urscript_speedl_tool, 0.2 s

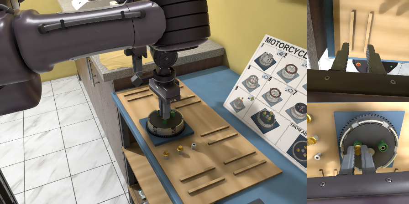R 18 488 669, 0 100 0, -47 0 88, 11. L -79 459 925, 0 100 0, 40 0 -92, 30. Base. Camera 580, -2 55 83, 100 4 0

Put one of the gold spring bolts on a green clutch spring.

speedl(in_tool([0.000, 0.007, 0.001, 0.00, 0.00, 2.14]), a=5) # right
rq_move(255) # right
speedl(in_tool([0.000, 0.000, 0.000, 0.00, 0.00, 0.00]), a=5) # left
rq_move(186) # left
set_base([0.000, 0.000, 0.00])
